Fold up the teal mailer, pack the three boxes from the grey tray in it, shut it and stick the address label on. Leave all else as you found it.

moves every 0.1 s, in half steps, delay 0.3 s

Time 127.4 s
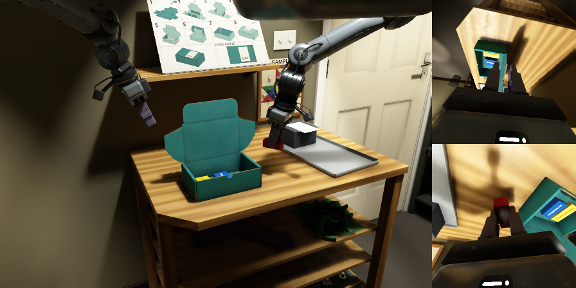C521 R539601499481597515437500422025e617501493 L450570474533593514462500593022e406476400

R434502463500540500500e414534480
R458500476500526500500
R476500487500516500500
R487500492500508500500
hold
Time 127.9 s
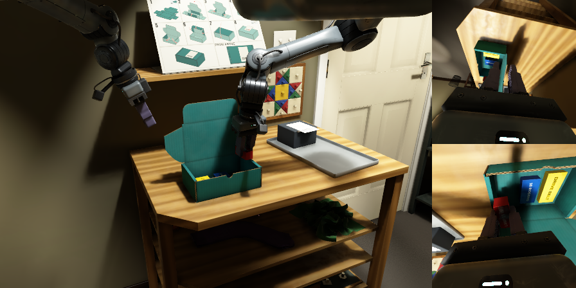C521 R518602487489597522411500455025e595511489 L450570474533593514462500593022e406476400

R500500500
hold
hold
R502522502500502500500
R504546501
R502558500
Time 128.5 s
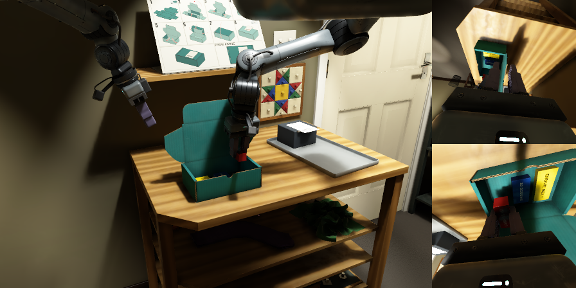C521 R514602485491597523408500462025e590513487 L450570474533593514462500593022e406476400

R500558500
R500554500
R500548500e491508491
R500540500
R500528500
